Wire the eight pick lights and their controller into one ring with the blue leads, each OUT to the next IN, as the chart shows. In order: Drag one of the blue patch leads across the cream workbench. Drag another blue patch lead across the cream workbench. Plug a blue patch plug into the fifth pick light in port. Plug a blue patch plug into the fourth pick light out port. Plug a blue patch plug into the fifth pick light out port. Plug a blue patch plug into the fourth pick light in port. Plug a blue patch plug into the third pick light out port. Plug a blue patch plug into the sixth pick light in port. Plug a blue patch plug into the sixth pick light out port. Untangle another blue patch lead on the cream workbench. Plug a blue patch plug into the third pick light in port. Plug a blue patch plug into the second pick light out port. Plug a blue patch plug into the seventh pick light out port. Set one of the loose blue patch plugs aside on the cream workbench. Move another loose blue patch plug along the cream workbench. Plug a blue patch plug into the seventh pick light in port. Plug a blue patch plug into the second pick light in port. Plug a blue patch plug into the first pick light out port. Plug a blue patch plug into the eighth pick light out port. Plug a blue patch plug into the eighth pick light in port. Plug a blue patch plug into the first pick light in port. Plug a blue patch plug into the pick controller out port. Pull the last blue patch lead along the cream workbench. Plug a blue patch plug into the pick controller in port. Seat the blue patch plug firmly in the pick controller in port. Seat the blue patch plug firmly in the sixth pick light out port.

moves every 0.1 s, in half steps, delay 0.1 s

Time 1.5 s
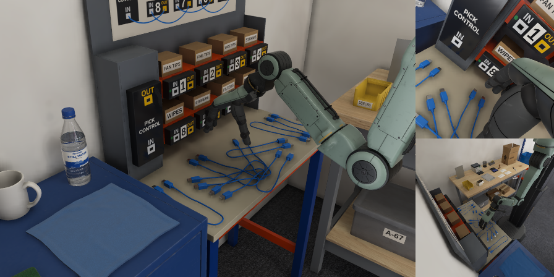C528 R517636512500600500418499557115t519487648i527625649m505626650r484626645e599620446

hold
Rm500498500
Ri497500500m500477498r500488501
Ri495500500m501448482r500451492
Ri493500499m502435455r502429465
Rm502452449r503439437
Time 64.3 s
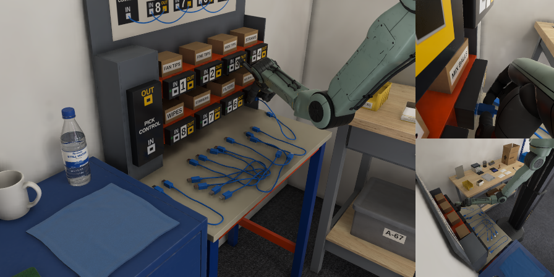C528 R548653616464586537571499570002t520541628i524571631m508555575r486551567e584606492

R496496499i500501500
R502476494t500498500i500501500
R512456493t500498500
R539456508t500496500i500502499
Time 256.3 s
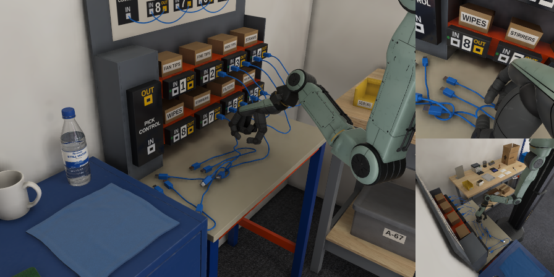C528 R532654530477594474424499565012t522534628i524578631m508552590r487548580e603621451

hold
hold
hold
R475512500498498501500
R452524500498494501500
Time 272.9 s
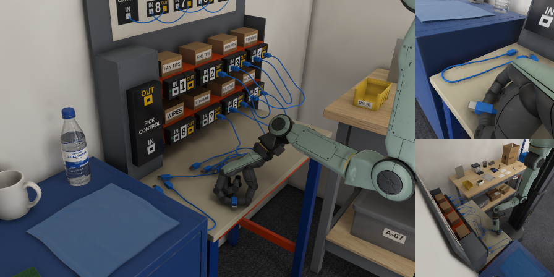C528 R522677478493590456401499516002t520540628i527569631m508555575r486551566e611621437

Rt504519491i501482489
Rt504520490i501481488
hold
hold
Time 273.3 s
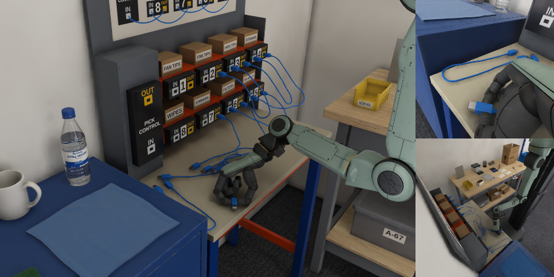C528 R522677478492590456401499516002t520541628i526569631m508555575r486551567e611621437

R491494496
R480484489
R471486484t504518491i502482490
R470498482t504514494i502486493m500500499r500501499
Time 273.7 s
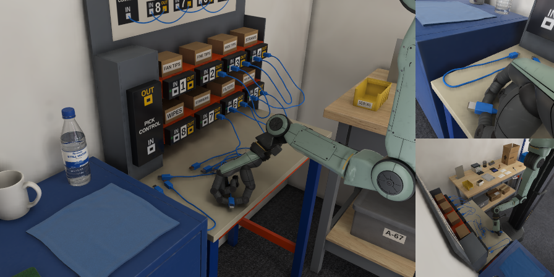C528 R518675475493589455401500516002t520541628i526569631m508555575r486551567e611621438

R477510486t503510496i500490495
R487516493t503512495i499488494
R495512497t503511495i499489494
Rt503510496i502490495m500500501r500500501
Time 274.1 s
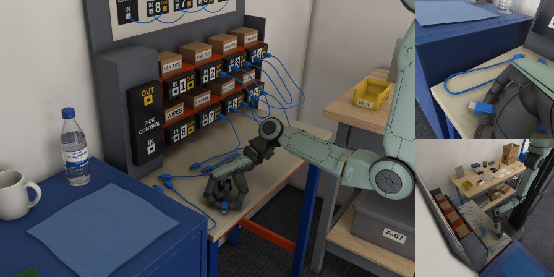C528 R514677473493589455401500516002t521540628i524569631m508555575r486552566e610621439

Rt503512495i503488493
Ri502489494
Ri502488493
Rt503514494i502486492
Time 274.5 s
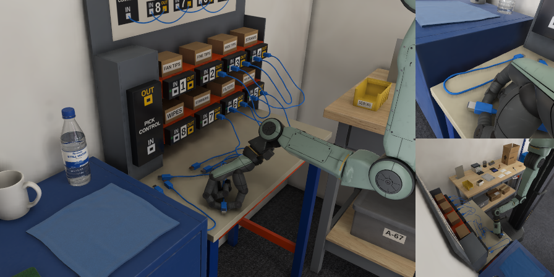C528 R514677473493589455401500516002t521540628i525569631m508555575r486552567e610621439

Rt503516493i503484491
Rt503518492i502483490
Rt503520490i501481488
R502490501t504520490i502480488
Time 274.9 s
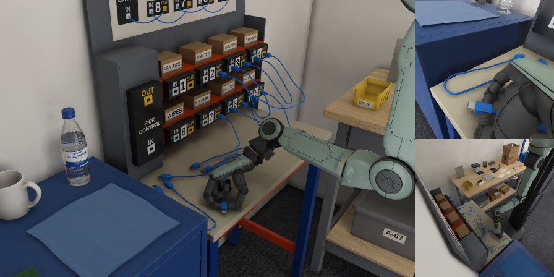C528 R514677473493589455401500516002t521541628i527569631m508555575r486552567e610621439

R505466503500502500500
R512442509500504500500t504517492i502484490
R525428515498506499500t503513494i501487493m500500499
R532422521498510499500t503515493i503486492
